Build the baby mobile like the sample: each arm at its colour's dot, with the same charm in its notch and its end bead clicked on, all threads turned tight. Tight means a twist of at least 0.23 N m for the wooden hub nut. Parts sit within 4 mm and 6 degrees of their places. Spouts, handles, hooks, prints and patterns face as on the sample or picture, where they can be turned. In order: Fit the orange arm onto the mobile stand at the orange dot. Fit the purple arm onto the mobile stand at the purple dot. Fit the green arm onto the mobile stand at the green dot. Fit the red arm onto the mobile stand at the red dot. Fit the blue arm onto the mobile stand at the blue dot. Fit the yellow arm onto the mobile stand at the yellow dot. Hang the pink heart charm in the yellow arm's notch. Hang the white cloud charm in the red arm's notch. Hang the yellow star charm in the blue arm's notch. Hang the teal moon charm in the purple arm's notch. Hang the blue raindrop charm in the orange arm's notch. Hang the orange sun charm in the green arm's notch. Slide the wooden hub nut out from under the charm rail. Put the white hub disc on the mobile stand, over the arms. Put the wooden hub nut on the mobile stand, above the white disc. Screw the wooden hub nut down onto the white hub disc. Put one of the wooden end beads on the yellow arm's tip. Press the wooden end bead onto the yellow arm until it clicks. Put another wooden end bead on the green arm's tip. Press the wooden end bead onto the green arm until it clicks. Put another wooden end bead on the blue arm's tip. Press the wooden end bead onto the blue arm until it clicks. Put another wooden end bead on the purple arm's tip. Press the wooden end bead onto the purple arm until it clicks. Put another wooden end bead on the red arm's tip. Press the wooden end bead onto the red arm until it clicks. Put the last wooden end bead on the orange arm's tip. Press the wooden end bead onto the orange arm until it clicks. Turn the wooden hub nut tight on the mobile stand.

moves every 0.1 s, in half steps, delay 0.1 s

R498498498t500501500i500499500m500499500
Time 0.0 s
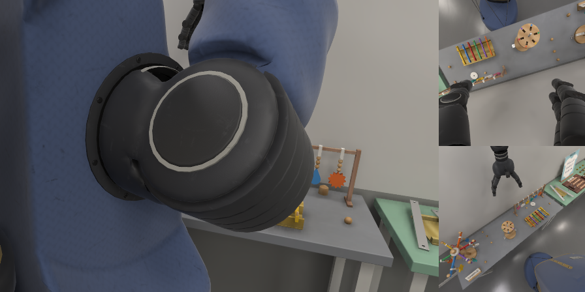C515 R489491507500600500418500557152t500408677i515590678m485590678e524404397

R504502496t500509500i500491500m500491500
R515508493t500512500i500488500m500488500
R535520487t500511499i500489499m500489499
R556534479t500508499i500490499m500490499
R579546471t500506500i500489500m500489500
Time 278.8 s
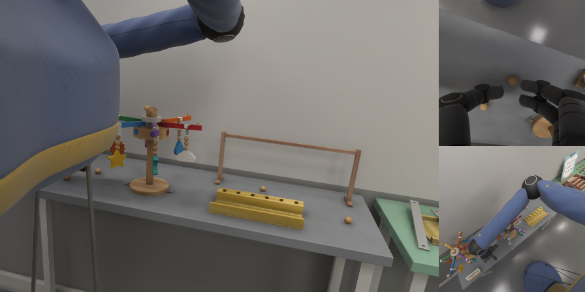C515 R389593488494599516400494500027t500475658i515524660m485524660e496474464

R498502498494500497500
R496504498490500497500e480492504
R496508496486500495500e469480507
R494512495485500493500e465482507
R496514496484500495500e467492505
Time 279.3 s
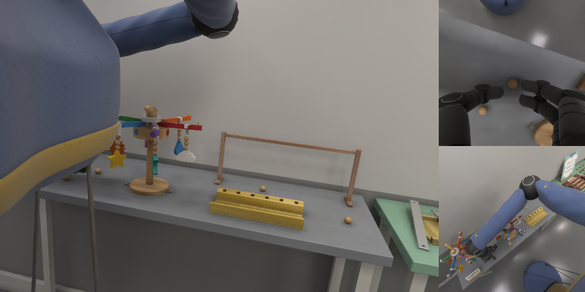C515 R389595487497600508400497500027t500475658i515524660m485524660e492472465

R496518498488500495500e476502502
R498520500492500497500e482510500
R498522496
R500518498t500505500i500496500m500496500
R498510498t500506500i500495500m500495500
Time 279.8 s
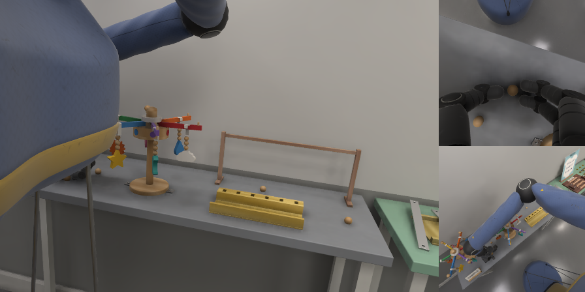C515 R388600486500600500400500500026t500475658i515524660m485524660e486473466

R498504498i500495500m500495500
R498502498t500503500i500495500m500495500
Rt500502500i500495500m500495500
Rt500502500i500495500m500495500
Rt500503500i500495500m500495500
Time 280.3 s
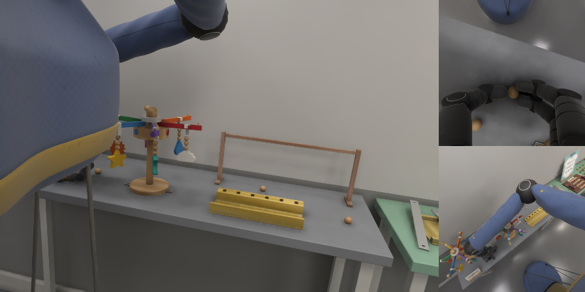C515 R388602486500600500400500500012t500481658i515516660m485516660e486474466

Rt500503500i500495500m500499500
Rt500498500i500495500m500501500
Rt500500499i500500499m500499500
Rt500502499i500500499m500497499
Ri500501500
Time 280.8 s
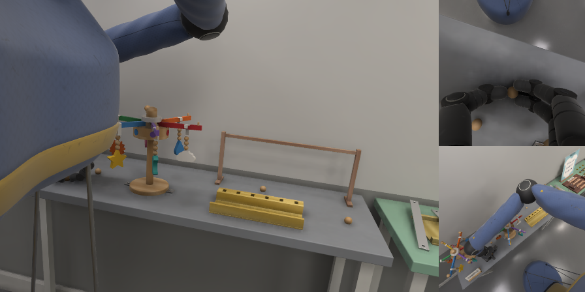C515 R388602486500600500400500500009t500482658i515512659m485514660e486474466

hold
Ri500499500
R500496498
R500492498
R498484500
R500470498
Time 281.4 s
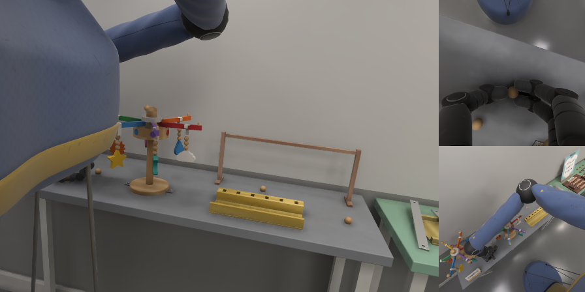C515 R388601486500600500400500500008t500482658i515513660m485514660e486474466

R507452493500504500500
R517434485500506500500
R532416479498510500500e546452500
R545404472498516500500e558446497
R555394465498520500500e573442492
